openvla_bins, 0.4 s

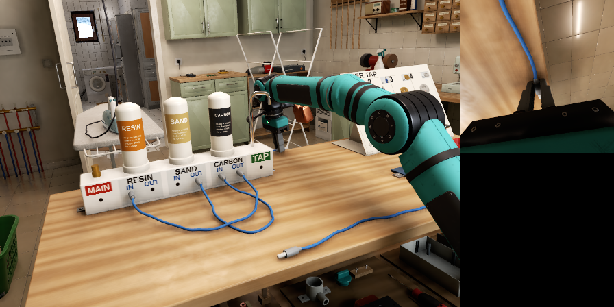R 179 -20 1271, 21 91 36, -38 -26 89, 13. Base. Camera 398, -6 -95 -30

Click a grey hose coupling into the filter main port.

146 67 99 129 129 126 0 128 128 128
